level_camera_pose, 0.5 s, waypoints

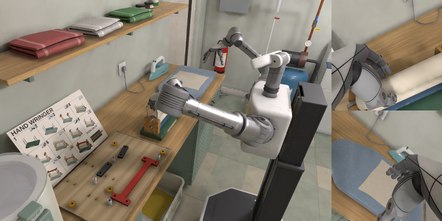R 352 642 1626, 0 100 0, -93 0 35, 104, tips 9 -10 133, 25 112 135, 7 113 135, -11 113 131. L -16 752 1182, 10 97 22, 91 0 -42, 43, tips 14 -21 134, 26 -80 136, 7 -80 135, -11 -46 60. Base. Camera 1747, 1 54 84, 100 -3 0
R588660657500600500407500535104t500500500i500500500m500500500r500500500 L496688546510597522591500458043t500500500i500500500m500500500r500500500 B500500500

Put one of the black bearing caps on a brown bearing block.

R588660657500600500406500535104 L488666534510599511575500434077t497518500i500481500m500480500r500503510
